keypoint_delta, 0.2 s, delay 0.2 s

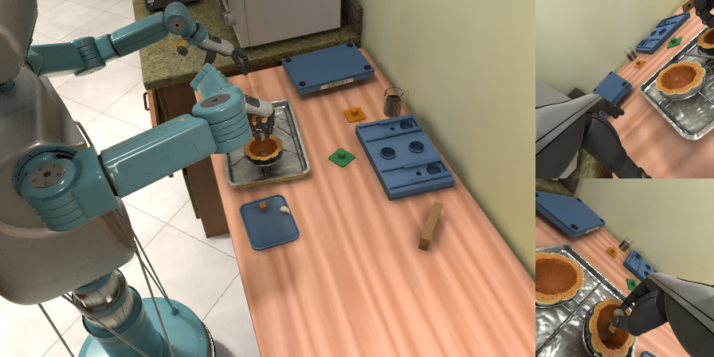R -95 872 987, 0 100 0, 99 0 13, 3, tips 15 36 125, 16 61 125, 6 45 62. L -205 868 1264, 0 100 0, -98 0 -18, 96, tips 15 17 120, 21 -107 124, 4 -111 123. Base. Camera 969, -6 72 69, 100 9 0

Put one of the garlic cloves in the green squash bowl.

R501532497505499503496499502t501511497i502490497m500500500 L500500500t501500500i500496497m500500500 B500500500
